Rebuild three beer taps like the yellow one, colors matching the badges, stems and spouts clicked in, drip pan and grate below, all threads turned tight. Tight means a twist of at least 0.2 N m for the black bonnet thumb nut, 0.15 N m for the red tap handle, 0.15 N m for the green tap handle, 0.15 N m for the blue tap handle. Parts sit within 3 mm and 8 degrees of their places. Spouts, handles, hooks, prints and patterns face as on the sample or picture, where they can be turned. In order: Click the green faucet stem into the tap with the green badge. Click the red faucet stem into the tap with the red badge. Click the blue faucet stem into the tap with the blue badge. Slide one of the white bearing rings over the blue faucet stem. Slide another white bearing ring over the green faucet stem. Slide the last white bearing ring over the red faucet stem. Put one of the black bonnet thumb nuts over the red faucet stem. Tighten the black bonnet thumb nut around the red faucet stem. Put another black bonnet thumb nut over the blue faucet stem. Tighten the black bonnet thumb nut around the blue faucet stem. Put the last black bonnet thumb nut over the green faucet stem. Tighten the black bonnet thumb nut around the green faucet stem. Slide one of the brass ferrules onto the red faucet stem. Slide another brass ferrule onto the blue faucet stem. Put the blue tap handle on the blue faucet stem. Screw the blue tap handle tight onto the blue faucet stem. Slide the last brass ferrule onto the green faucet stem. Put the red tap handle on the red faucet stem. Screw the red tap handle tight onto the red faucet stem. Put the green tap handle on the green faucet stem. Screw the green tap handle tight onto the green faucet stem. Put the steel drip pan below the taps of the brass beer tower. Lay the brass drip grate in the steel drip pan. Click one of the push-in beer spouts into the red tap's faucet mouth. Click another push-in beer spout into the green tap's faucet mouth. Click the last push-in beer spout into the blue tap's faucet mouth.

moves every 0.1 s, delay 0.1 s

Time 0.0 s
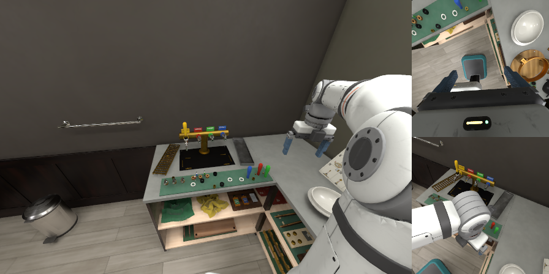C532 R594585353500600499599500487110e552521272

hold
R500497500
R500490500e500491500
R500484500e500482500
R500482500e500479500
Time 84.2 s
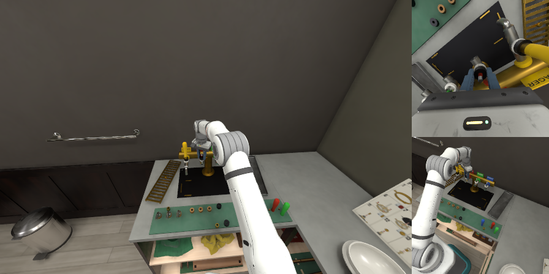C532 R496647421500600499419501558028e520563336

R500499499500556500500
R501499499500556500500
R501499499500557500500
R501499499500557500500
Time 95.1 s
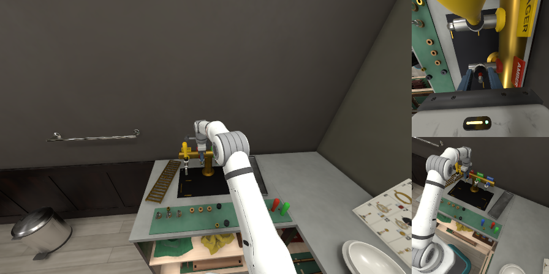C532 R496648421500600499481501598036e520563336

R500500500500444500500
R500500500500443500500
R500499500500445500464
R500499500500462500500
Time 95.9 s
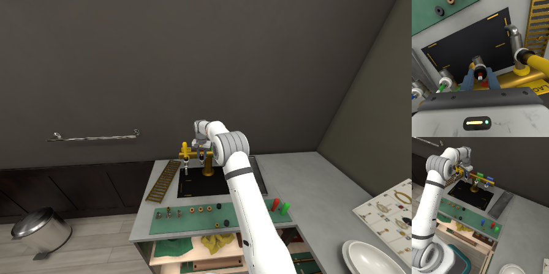C532 R496647421500600499402501520029e520563336

R500500500500541500500
R500500500500553500500
R500500500500556500500
R500500499500557500500
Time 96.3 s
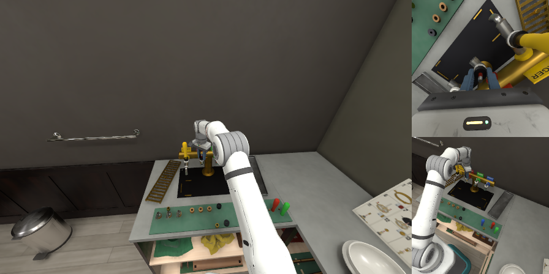C532 R496647421500600499431501572028e520563336

R501500499500557500500
R501500499500556500500
R501500499500556500500
R501500499500557500500
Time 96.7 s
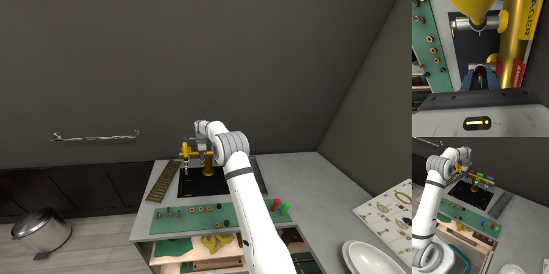C532 R496648421500600499496501600028e520563335

R501500499500557500500
R501500499500557499500
R501500498500557499500
R501500498500556500500
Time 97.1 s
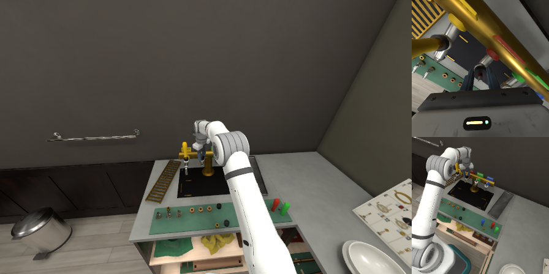C532 R496648421500600499572500570028e520563336

R500500498500556500500
R500500498500557500500
R500500498500557500500
R500500498500556500500
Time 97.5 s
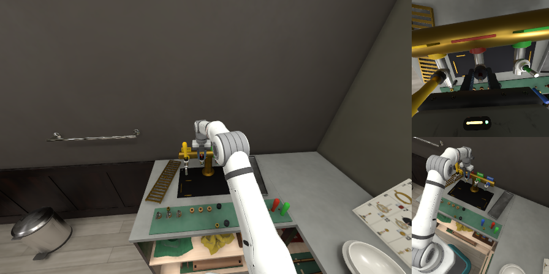C532 R496648421500600500600500494028e520563335

R500500498500555500500
R500500498500538500500
R499500498500516500500
hold
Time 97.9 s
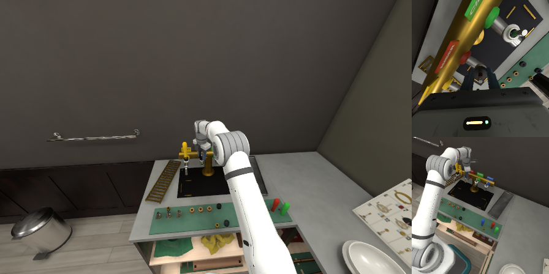C532 R496648421500600500569500427028e520563335

hold
R500499499500500500500
hold
hold
hold
R500499499500500500500
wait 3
